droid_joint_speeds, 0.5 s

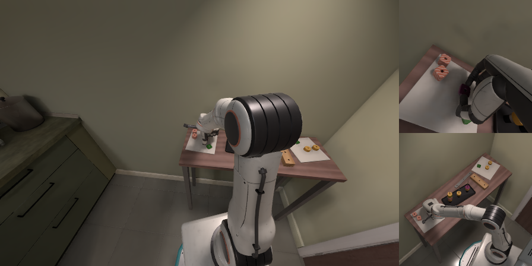R joints 0 13 121 -59 24 69, 631 -40 23, 0 0 -100, 88 -47 0, 14, tips 25 42 154, 24 92 156, 9 62 93, -14 58 83, -30 58 75. Torso joints 491. Base. Camera 23 139 682, 71 -15 -69, -21 -98 0

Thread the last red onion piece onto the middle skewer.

[0.29, -0.39, -0.01, 0.77, 0.22, -1.13, 1.00, -0.001, 0.003, 0.000, 0.001, -0.002, 0.000, 0.000, 0.003, -0.005, -0.001, 0.004, -0.004, -0.001, 0.001, -0.004, 0.000, 0.000, 0.000, 0.000]
